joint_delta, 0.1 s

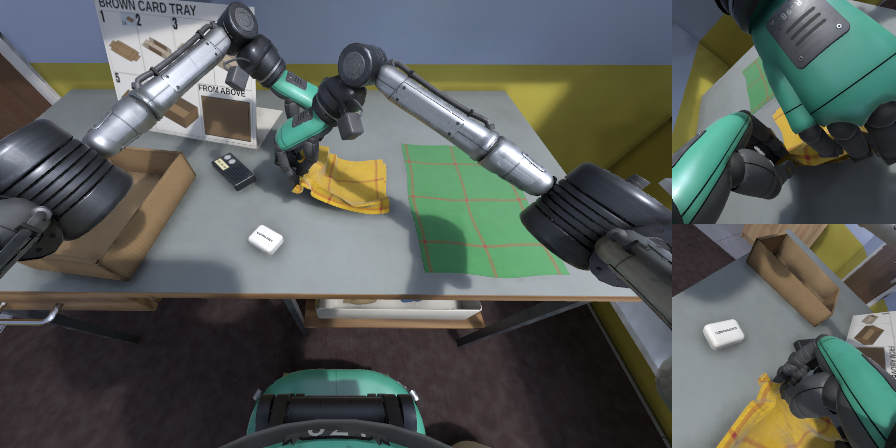R joints 77 18 -62 83 84 -73 -34, 522 70 870, 0 2 -100, 1 100 2, 0, tips 11 51 119, 22 54 125, 3 60 126, -12 51 122, -28 53 109. L joints 86 18 -60 52 96 -81 -64, 634 60 873, 1 0 -100, 2 100 0, 0, tips 16 -45 121, 16 -60 125, 3 -57 125, -12 -53 121, -27 -54 110. Torso joints 183. Base. Head 0 44. Camera 166 0 1219, 57 0 -82, 0 -100 0

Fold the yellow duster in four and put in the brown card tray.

R503499502500502497501500t509523486i498482491m501487494r500500500l500501500 L504497501498500498502500t504472484i504522491m501509496r500500500l500500500
